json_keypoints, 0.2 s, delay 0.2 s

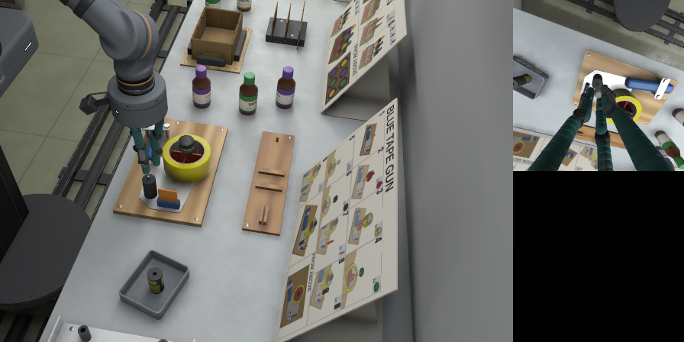R 535 -175 115, 1 0 -100, -87 49 -1, 17. Camera 816 -859 899, -6 67 -74, 99 15 6
{"arm": {"points": [534.0, -175.0, 234.8, 551.0, -183.8, 114.9, 518.9, -165.9, 114.7]}}

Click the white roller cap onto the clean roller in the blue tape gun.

{"arm": {"points": [533.7, -175.9, 230.3, 543.5, -180.6, 110.4, 526.0, -170.9, 110.3]}}
